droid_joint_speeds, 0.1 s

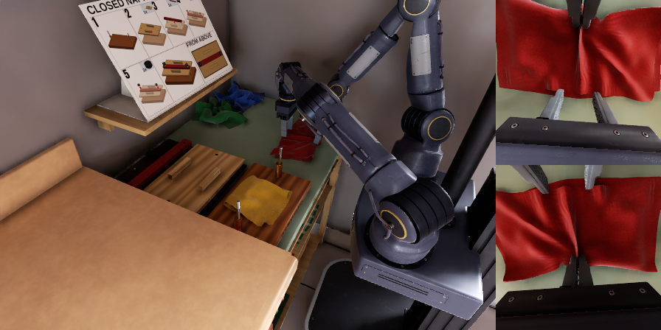R joints -31 24 -39 128 -11 21 4, 382 -232 15, 17 0 -98, 0 -100 0, 2. L joints -35 84 30 34 -43 85 -124, 500 -226 28, -4 0 -100, 0 100 0, 49. Torso joints 438. Base. Camera 161 797 680, 35 -71 -61, -89 -45 1

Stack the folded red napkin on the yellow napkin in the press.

[0.00, 0.00, 0.00, 0.00, 0.00, 0.00, 0.00, 1.00, 0.03, 0.04, -0.03, 0.03, 0.08, -0.01, 0.33, 0.55, 0.000, 0.000, 0.000, 0.00]
